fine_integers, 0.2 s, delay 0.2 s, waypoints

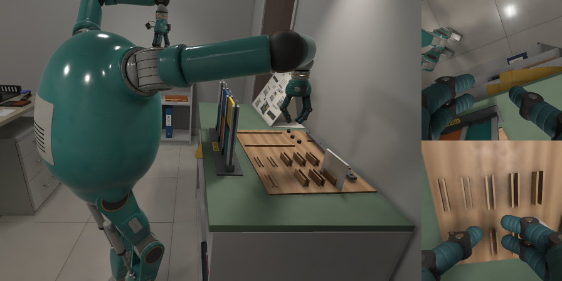R 500 -411 198, 6 -3 -100, 79 -61 6, 19, tips 0 -18 146, 12 18 147, -12 17 146. L 379 268 359, 0 1 -100, 89 45 0, 35, tips 0 27 145, 12 -26 147, -12 -26 147. Base. Camera -352 -835 482, 65 65 -40, 72 -69 6
49956,-41104,19804,27684,13703,597,1861,0,-1822,14580,1151,1751,14652,-1152,1748,14642,37873,26783,35897,-16393,-26736,-119,3532,0,2654,14533,1151,-2591,14716,-1152,-2586,14678,0,0,0

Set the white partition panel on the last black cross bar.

52319,-50032,16583,27727,13117,554,1879,0,-1817,14585,1152,1762,14647,-1151,1759,14637,37864,26749,35942,-16389,-26729,-115,3567,0,2662,14530,1152,-2685,14709,-1151,-2597,14672,7,5,0
